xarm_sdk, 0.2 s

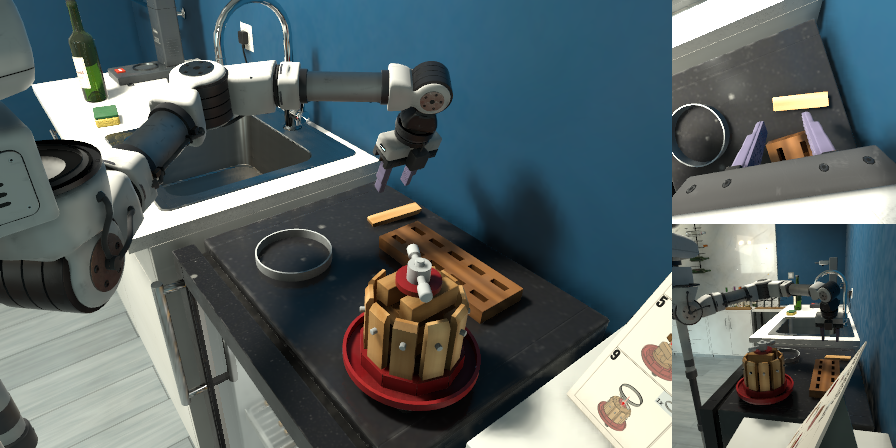R 835 63 112, 9 36 -93, 97 -23 0, 50. Base. Camera 175 -510 568, 56 63 -54, 75 -67 0
arm.set_servo_cartesian([834.8, 63.4, 111.9, 180.0, -22.0, 76.8])
arm.set_gripper_position(385)
base.move(0.0, 0.0, 0.0)

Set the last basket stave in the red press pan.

arm.set_servo_cartesian([848.0, 74.0, 106.3, 179.8, -16.9, 97.4])
base.move(0.0, -0.1, 0.0)
